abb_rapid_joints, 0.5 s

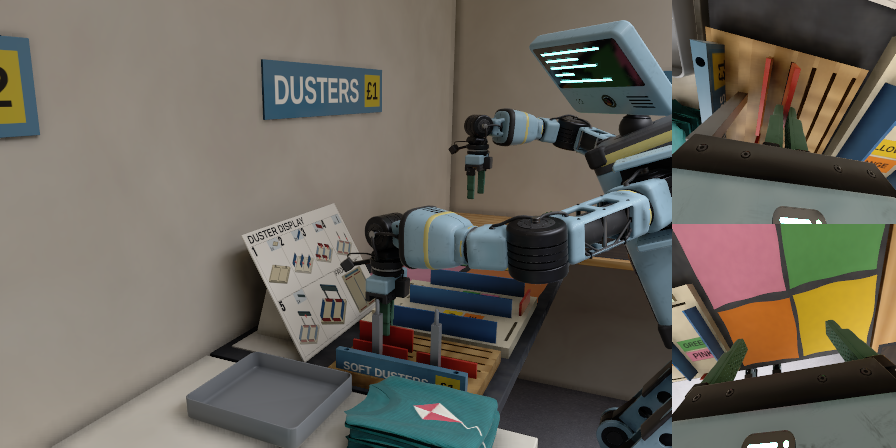R joints 135 47 -100 89 -76 94 -139, 546 -291 252, 0 1 -100, 0 -100 -1, 110. L joints 95 64 -73 84 81 -88 19, 526 467 79, 0 1 -100, 1 -100 -1, 5. Torso joints 419. Base. Camera 79 1514 551, 46 -86 -21, -88 -47 -1
T_ROB_R: MoveAbsJ [134.9,46.5,-100.5,88.7,-76.2,94.1,-138.5], vmax, fine, tool0;
T_ROB_R: g_MoveTo 110.0;
T_ROB_L: MoveAbsJ [95.3,63.7,-73.0,84.0,81.0,-88.1,19.4], vmax, fine, tool0;
T_ROB_L: g_MoveTo 4.9;
Set_torso [419.4];
Set_base [0.0,0.0,0.0];

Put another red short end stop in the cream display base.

T_ROB_L: MoveAbsJ [99.7,61.1,-70.8,85.4,82.0,-94.8,12.4], vmax, fine, tool0;
T_ROB_L: g_MoveTo 0.0;
Set_base [0.1,0.1,0.0];
